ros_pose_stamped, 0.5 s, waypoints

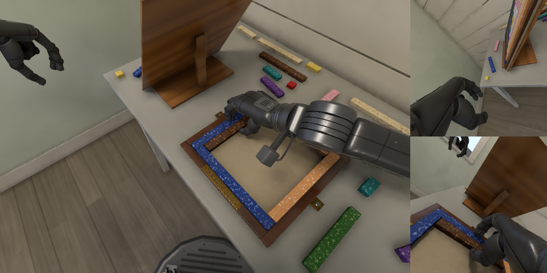R 467 -33 830, 25 23 -94, 67 66 34, 34, tips 15 22 124, 23 71 125, 6 71 126, -10 40 62, -22 40 56. L 480 406 953, 1 0 -100, -98 17 -1, 34, tips 15 -22 125, 24 -72 126, 6 -72 126, -10 -40 66, -21 -38 59. Base. Head 6 47. Camera 158 10 1239, 54 7 -84, 10 -99 -2
right_pose: {position: {x: 0.4672, y: -0.0334, z: 0.8303}, orientation: {x: 0.379, y: 0.909, z: 0.158, w: 0.070}}
right_gripper: {position: 0.0342}
right_thumb: {thumb_x: 0.0147, thumb_y: 0.0218, thumb_z: 0.1245}
right_index: {index_x: 0.0234, index_y: 0.0707, index_z: 0.1253}
right_middle: {middle_x: 0.0062, middle_y: 0.0711, middle_z: 0.1255}
right_ring: {ring_x: -0.0099, ring_y: 0.0405, ring_z: 0.0624}
right_little: {little_x: -0.0215, little_y: 0.0397, little_z: 0.0560}
left_pose: {position: {x: 0.4795, y: 0.4055, z: 0.9535}, orientation: {x: -0.642, y: 0.766, z: -0.003, w: 0.004}}
left_gripper: {position: 0.0345}
left_thumb: {thumb_x: 0.0151, thumb_y: -0.0222, thumb_z: 0.1246}
left_index: {index_x: 0.0238, index_y: -0.0718, index_z: 0.1260}
left_middle: {middle_x: 0.0060, middle_y: -0.0716, middle_z: 0.1256}
left_ring: {ring_x: -0.0098, ring_y: -0.0401, ring_z: 0.0661}
left_little: {little_x: -0.0213, little_y: -0.0385, little_z: 0.0590}
base: {forward: 0.0000, left: 0.0000, turn_left: 0.000}
head: {pan: 0.106, tilt: 0.821}

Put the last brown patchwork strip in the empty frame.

right_pose: {position: {x: 0.4854, y: -0.0600, z: 0.8707}, orientation: {x: 0.462, y: 0.874, z: 0.130, w: 0.072}}
right_gripper: {position: 0.0334}
right_thumb: {thumb_x: 0.0147, thumb_y: 0.0227, thumb_z: 0.1244}
right_middle: {middle_x: 0.0062, middle_y: 0.0711, middle_z: 0.1256}
right_ring: {ring_x: -0.0099, ring_y: 0.0404, ring_z: 0.0661}
right_little: {little_x: -0.0217, little_y: 0.0397, little_z: 0.0594}
left_pose: {position: {x: 0.4793, y: 0.4055, z: 0.9535}, orientation: {x: -0.642, y: 0.766, z: -0.003, w: 0.004}}
left_thumb: {thumb_x: 0.0152, thumb_y: -0.0223, thumb_z: 0.1246}
left_index: {index_x: 0.0238, index_y: -0.0722, index_z: 0.1259}
left_ring: {ring_x: -0.0099, ring_y: -0.0401, ring_z: 0.0656}
left_little: {little_x: -0.0207, little_y: -0.0386, little_z: 0.0585}
base: {forward: 0.0001, left: -0.0002, turn_left: 0.000}
